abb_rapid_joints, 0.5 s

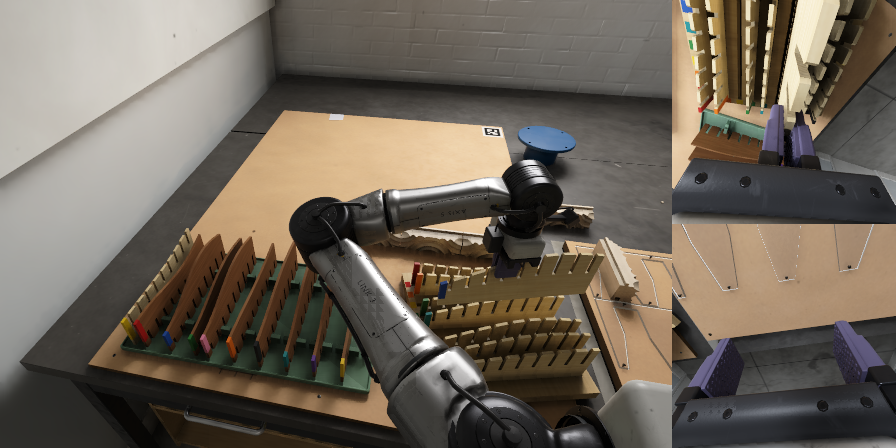R joints 85 76 -72 128 97 -101 52, 379 -360 220, 0 0 -100, 0 -100 0, 94. L joints 89 44 -74 124 -82 101 6, 411 155 240, 1 -4 -100, -97 -25 0, 6. Torso joints 242. Camera -130 357 756, 75 16 -64, 20 -98 -1
T_ROB_R: MoveAbsJ [84.9,76.3,-72.0,127.7,97.0,-101.0,51.8], vmax, fine, tool0;
T_ROB_R: g_MoveTo 94.0;
T_ROB_L: MoveAbsJ [89.4,43.6,-73.9,124.3,-81.7,100.5,6.1], vmax, fine, tool0;
T_ROB_L: g_MoveTo 5.8;
Set_torso [242.2];

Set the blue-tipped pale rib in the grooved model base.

T_ROB_L: MoveAbsJ [82.0,44.7,-77.8,125.9,-91.1,95.9,5.1], vmax, fine, tool0;
T_ROB_L: g_MoveTo 0.0;
